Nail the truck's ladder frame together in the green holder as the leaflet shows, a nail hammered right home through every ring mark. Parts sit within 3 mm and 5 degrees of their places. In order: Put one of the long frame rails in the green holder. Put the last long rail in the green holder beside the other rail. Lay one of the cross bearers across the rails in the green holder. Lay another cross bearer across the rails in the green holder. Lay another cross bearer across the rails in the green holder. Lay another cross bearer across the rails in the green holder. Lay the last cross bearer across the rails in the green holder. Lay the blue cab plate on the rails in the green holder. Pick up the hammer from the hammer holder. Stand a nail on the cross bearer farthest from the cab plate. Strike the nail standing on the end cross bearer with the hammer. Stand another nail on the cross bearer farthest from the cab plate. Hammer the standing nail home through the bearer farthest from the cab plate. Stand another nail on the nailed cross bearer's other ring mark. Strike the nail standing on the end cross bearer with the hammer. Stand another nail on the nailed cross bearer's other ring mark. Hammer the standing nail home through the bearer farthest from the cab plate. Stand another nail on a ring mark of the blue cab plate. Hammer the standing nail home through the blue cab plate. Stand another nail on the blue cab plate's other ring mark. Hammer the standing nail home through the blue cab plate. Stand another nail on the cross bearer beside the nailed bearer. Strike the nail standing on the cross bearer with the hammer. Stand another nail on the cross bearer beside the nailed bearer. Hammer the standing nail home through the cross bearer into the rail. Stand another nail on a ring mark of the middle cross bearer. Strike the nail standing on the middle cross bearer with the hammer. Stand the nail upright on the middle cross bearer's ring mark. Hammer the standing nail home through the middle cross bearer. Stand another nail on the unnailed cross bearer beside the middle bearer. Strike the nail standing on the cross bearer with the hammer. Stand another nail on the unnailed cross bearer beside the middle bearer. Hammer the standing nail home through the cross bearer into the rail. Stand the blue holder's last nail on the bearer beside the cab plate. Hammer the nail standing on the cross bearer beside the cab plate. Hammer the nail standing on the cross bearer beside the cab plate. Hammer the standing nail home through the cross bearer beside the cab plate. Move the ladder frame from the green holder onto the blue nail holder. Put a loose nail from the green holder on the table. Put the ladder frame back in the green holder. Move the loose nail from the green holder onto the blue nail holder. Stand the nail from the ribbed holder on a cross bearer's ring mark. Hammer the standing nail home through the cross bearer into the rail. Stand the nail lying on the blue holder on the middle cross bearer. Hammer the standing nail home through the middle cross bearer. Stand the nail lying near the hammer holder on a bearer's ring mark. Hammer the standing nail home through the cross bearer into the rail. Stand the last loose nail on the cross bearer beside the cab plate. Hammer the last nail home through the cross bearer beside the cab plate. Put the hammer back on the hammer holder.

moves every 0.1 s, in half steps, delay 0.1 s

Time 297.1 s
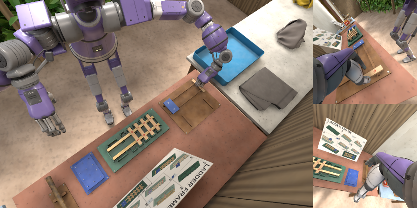C565 R427647304500600500542500409096t515488623i521606624m504606625r487607622e354641323 L583732395500600500576500565015t515474625i515432626m506457574r490460566e556653451

L500522500
L500506500500500498500
L500500500
Lt500497500i500504500
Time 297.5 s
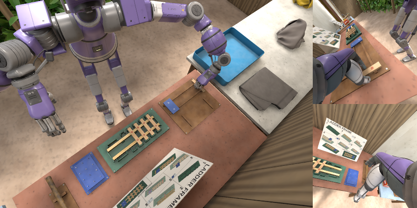C565 R427647304500600500542500409096t515488623i521606624m504606625r487607622e354641323 L583736395500600500576500565015t515474625i515432626m506457574r490460566e556654451

Lt500494500i500506500
Li500507500
Lt500495500i500507500
Lt500495500i501507500
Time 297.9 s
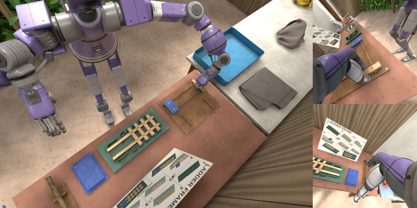C565 R427647304500600500542500409096t515488623i521606624m504606625r487607622e354641323 L583736395500600500576500565007t515469625i515438626m506457574r490460566e556654451

Lt501498499i501504499
Lt501493498i501508497m500500498r500500498
Lt501492497m500500497r500500497
Lt501490497i501508497m500500497
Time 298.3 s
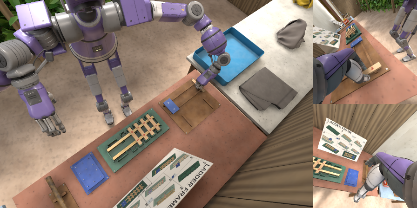C565 R427647304500600500542500409096t515488623i521606624m504606625r487607622e354641323 L583736395500600500576500565006t515469625i516440626m506457573r490459565e556654451

Lm500500497r500500497
Lt500492498i501509498m500500497r500500497
hold
Lm500500497r500500497
